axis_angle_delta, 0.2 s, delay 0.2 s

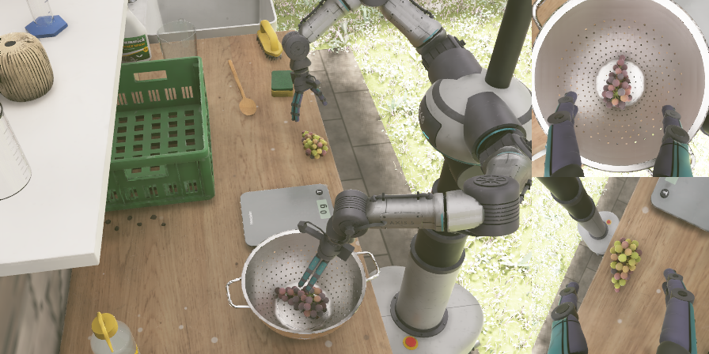R 345 -195 127, -17 30 -94, 87 50 0, 83, tips 0 -50 96, 8 49 97, -8 49 97. L 423 306 152, 30 -8 -95, -58 -81 -12, 83, tips 0 50 96, 8 -49 97, -8 -49 96. Camera 559 908 1027, -6 -70 -71, -99 12 -4

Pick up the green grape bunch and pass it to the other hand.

right position: 0.2 -0.6 -2.4; rotation: 0.19 0.28 -0.94 12.8
left position: -2.7 -8.5 2.4; rotation: -0.78 -0.37 -0.50 14.8; thumb: 0.0 0.0 0.0; index: 0.0 0.0 0.0; middle: 0.0 0.0 0.0
